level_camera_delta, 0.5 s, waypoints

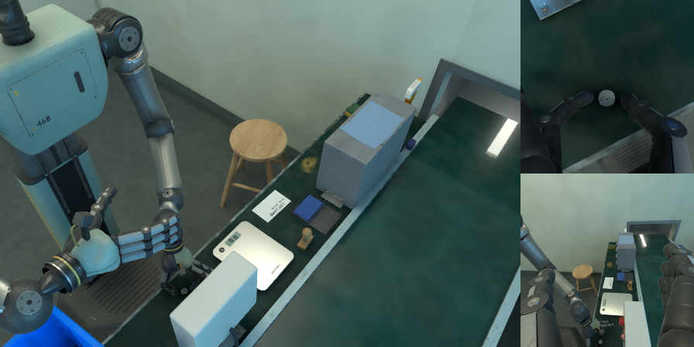R -198 641 462, 53 15 84, 85 -1 -53, 126, tips 0 -75 145, 23 74 147, 0 74 147, -23 74 147. L -199 1234 604, 15 90 -41, -94 0 -34, 33, tips 0 26 145, 23 -101 131, 0 -24 147, -23 -101 130. Camera 1253, 2 76 65, 100 -3 0

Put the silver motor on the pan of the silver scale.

R500500501500500500500 L500500500501500500484t500491500i500498499m500508500r500499499
